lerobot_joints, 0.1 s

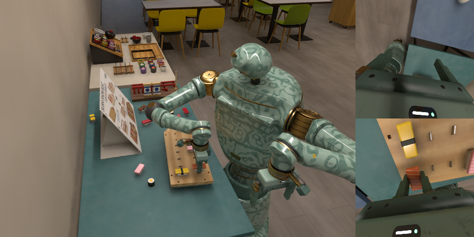R joints 83 23 -81 123 121 -125 -2, 369 -53 860, -2 0 -100, -60 -80 1, 28. L joints 121 65 -88 116 152 -129 159, 439 305 1031, 0 0 -100, 87 -50 0, 110. Torso joints 239. Base. Camera 1033 485 1713, -57 -59 -57, -72 69 1
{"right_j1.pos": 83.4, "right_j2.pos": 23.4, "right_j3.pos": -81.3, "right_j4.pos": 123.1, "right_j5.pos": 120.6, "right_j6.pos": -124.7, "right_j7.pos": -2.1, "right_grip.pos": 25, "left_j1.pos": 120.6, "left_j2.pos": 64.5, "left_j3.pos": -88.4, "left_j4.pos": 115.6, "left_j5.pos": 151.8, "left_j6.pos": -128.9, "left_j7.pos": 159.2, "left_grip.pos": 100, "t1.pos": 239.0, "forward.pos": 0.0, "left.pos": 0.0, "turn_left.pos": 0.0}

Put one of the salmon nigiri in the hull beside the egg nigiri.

{"right_j1.pos": 82.2, "right_j2.pos": 23.8, "right_j3.pos": -81.7, "right_j4.pos": 123.7, "right_j5.pos": 119.1, "right_j6.pos": -124.3, "right_j7.pos": -2.2, "right_grip.pos": 20, "left_j1.pos": 120.6, "left_j2.pos": 64.6, "left_j3.pos": -88.4, "left_j4.pos": 115.7, "left_j5.pos": 151.7, "left_j6.pos": -128.9, "left_j7.pos": 159.2, "left_grip.pos": 100, "t1.pos": 239.1, "forward.pos": 0.0, "left.pos": -0.1, "turn_left.pos": 0.0}
